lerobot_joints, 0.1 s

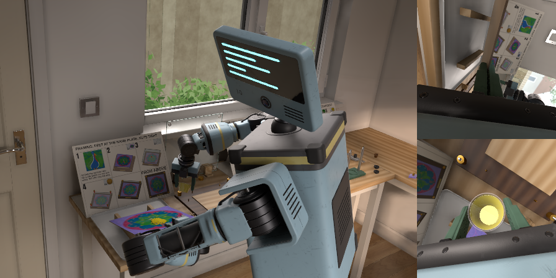R joints 90 48 -94 86 70 -77 -61, 530 -354 125, 8 -17 -98, -97 -22 -4, 59. L joints 73 18 -113 106 -30 -67 13, 436 -55 121, 82 -48 -30, 25 -16 95, 2. Torso joints 483. Base. Camera -225 1165 1051, 37 -85 -38, -90 -43 8
{"right_j1.pos": 90.0, "right_j2.pos": 48.4, "right_j3.pos": -93.6, "right_j4.pos": 85.8, "right_j5.pos": 69.7, "right_j6.pos": -76.8, "right_j7.pos": -60.9, "right_grip.pos": 54, "left_j1.pos": 73.3, "left_j2.pos": 17.9, "left_j3.pos": -113.1, "left_j4.pos": 106.0, "left_j5.pos": -29.6, "left_j6.pos": -67.4, "left_j7.pos": 13.3, "left_grip.pos": 2, "t1.pos": 483.4, "forward.pos": 0.0, "left.pos": 0.0, "turn_left.pos": 0.0}

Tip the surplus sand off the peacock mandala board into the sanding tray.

{"right_j1.pos": 90.8, "right_j2.pos": 53.4, "right_j3.pos": -96.2, "right_j4.pos": 88.1, "right_j5.pos": 64.3, "right_j6.pos": -75.5, "right_j7.pos": -67.8, "right_grip.pos": 52, "left_j1.pos": 75.8, "left_j2.pos": 20.4, "left_j3.pos": -112.5, "left_j4.pos": 114.1, "left_j5.pos": -22.9, "left_j6.pos": -70.5, "left_j7.pos": 9.0, "left_grip.pos": 0, "t1.pos": 483.2, "forward.pos": -0.1, "left.pos": 0.0, "turn_left.pos": 0.0}
